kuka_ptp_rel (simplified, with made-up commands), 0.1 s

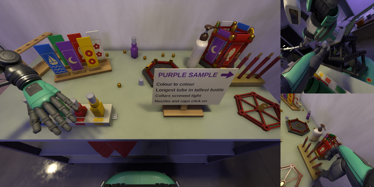R joints 79 65 -22 64 83 -98 -37, 537 -527 1049, -1 1 -100, 87 49 0, 38, tips 15 20 124, 23 73 125, 6 73 125, -10 40 66, -21 39 60. L joints 93 79 -95 105 146 -95 -108, 324 256 879, -26 -35 -90, 58 69 -43, 30, tips 55 -104 74, 27 -143 97, 5 -154 102, -17 -144 98, -40 -122 85. Torso joints 184. Base. Head 0 40. Camera 167 -1 1222, 62 0 -79, 0 -100 0

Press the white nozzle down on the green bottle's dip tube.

R: PTP_REL {A1 -0.16, A2 0.17, A3 0.12, A4 0.11, A5 0.16, A6 0.01, A7 -0.01}
R: GRIP(38.2)
L: PTP_REL {A1 1.38, A2 1.40, A3 1.39, A4 1.86, A5 -0.73, A6 0.18, A7 1.31}
L: GRIP(29.8)
